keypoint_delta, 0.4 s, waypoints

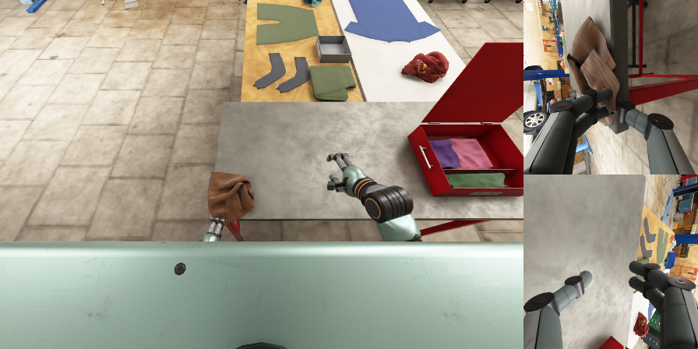R 238 567 310, -18 65 74, -11 -76 64, 48, tips 0 -33 145, 12 32 147, -12 32 146. L -159 765 179, 19 47 86, -9 88 -46, 0, tips 0 5 142, 12 -6 144, -12 -5 144. Base. Head 0 63. Camera 1638, 0 89 45, 100 0 0

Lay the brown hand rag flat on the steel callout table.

R504499519474507481486506495t500499500i500501500m500501500 L498471504509502497507502498t500484491i500513494m500512494 B500500500 E500500
